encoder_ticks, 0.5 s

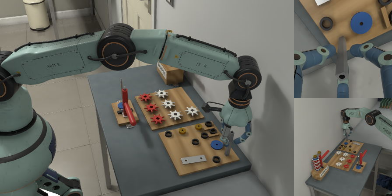R joints 23 59 39 3 74 -55, 620 -270 81, 0 0 -100, 85 52 0, 25, tips 0 -21 147, 18 10 147, -18 10 147. Torso joints 274. Base. Camera 172 -846 771, 23 76 -61, 96 -29 0
2312,2723,2497,2087,2890,1420,25,0,-21,147,18,10,147,-18,10,147,274,0,0,2048

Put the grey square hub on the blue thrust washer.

2312,2726,2503,2087,2879,1419,14,0,-16,147,14,7,147,-13,7,147,274,0,0,2048
